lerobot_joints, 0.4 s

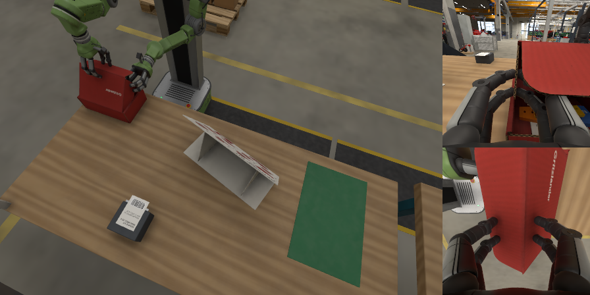R joints -19 33 59 23 65 -154 84, 601 -22 998, -2 -1 -100, 100 1 -2, 61, tips 19 -38 146, 18 38 147, -18 38 147, -18 -38 146. L joints -19 -28 34 91 -54 -27 157, 603 114 940, 100 2 -6, 3 -100 1, 0, tips 19 6 146, 18 -7 146, -18 -8 145, -18 5 146. Torso joints 670. Base. Camera 1125 724 1716, -44 -12 -89, -35 94 4
{"right_j1.pos": -18.6, "right_j2.pos": 32.9, "right_j3.pos": 58.6, "right_j4.pos": 22.8, "right_j5.pos": 65.4, "right_j6.pos": -154.2, "right_j7.pos": 83.5, "right_grip.pos": 48, "right_thumb_x.pos": 18.8, "right_thumb_y.pos": -38.3, "right_thumb_z.pos": 146.5, "right_index_x.pos": 18.4, "right_index_y.pos": 38.2, "right_index_z.pos": 146.5, "right_middle_x.pos": -18.4, "right_middle_y.pos": 38.0, "right_middle_z.pos": 146.5, "right_ring_x.pos": -18.4, "right_ring_y.pos": -38.0, "right_ring_z.pos": 146.4, "left_j1.pos": -18.5, "left_j2.pos": -27.5, "left_j3.pos": 34.4, "left_j4.pos": 91.5, "left_j5.pos": -53.9, "left_j6.pos": -26.6, "left_j7.pos": 157.2, "left_grip.pos": 0, "left_thumb_x.pos": 18.8, "left_thumb_y.pos": 6.5, "left_thumb_z.pos": 145.9, "left_index_x.pos": 18.4, "left_index_y.pos": -6.8, "left_index_z.pos": 145.6, "left_middle_x.pos": -18.4, "left_middle_y.pos": -8.1, "left_middle_z.pos": 145.3, "left_ring_x.pos": -18.4, "left_ring_y.pos": 5.0, "left_ring_z.pos": 145.6, "t1.pos": 669.7, "forward.pos": 0.0, "left.pos": 0.0, "turn_left.pos": 0.0}

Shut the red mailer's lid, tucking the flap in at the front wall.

{"right_j1.pos": -19.0, "right_j2.pos": 26.8, "right_j3.pos": 62.8, "right_j4.pos": 26.6, "right_j5.pos": 59.8, "right_j6.pos": -148.9, "right_j7.pos": 79.0, "right_grip.pos": 32, "right_thumb_x.pos": 18.8, "right_thumb_y.pos": -34.3, "right_thumb_z.pos": 146.0, "right_index_x.pos": 18.4, "right_index_y.pos": 32.8, "right_index_z.pos": 146.0, "right_middle_x.pos": -18.4, "right_middle_y.pos": 32.7, "right_middle_z.pos": 146.0, "right_ring_x.pos": -18.4, "right_ring_y.pos": -32.6, "right_ring_z.pos": 146.0, "left_j1.pos": -18.5, "left_j2.pos": -27.4, "left_j3.pos": 34.6, "left_j4.pos": 91.4, "left_j5.pos": -53.6, "left_j6.pos": -26.8, "left_j7.pos": 156.9, "left_grip.pos": 2, "left_thumb_x.pos": 18.9, "left_thumb_y.pos": 9.5, "left_thumb_z.pos": 146.2, "left_index_x.pos": 18.4, "left_index_y.pos": -10.2, "left_index_z.pos": 145.9, "left_middle_x.pos": -18.4, "left_middle_y.pos": -11.1, "left_middle_z.pos": 145.7, "left_ring_x.pos": -18.4, "left_ring_y.pos": 8.2, "left_ring_z.pos": 146.0, "t1.pos": 667.6, "forward.pos": 0.0, "left.pos": 0.0, "turn_left.pos": 0.0}
